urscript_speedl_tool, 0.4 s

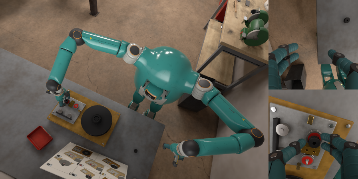R -333 1001 369, 1 100 0, 9 0 100, 31, tips 0 -24 146, 12 23 147, -12 24 147. L 344 888 45, -1 100 -1, -87 0 49, 62, tips 0 40 146, 12 -39 146, -12 -39 147. Base. Camera 1103, 13 89 43, 99 -14 0

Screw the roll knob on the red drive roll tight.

speedl(in_tool([-0.003, 0.000, 0.000, 0.00, 0.00, -0.76]), a=5) # right
rq_move(191) # right
set_thumb([0.000, 0.000, 0.000]) # right
set_index([0.000, 0.000, 0.000]) # right
set_middle([0.000, 0.000, 0.000]) # right
speedl(in_tool([0.000, 0.000, 0.000, 0.00, 0.00, 0.00]), a=5) # left
rq_move(129) # left
set_thumb([0.000, 0.000, 0.000]) # left
set_index([0.000, 0.000, 0.000]) # left
set_middle([0.000, 0.000, 0.000]) # left
set_base([0.000, 0.000, 0.000])
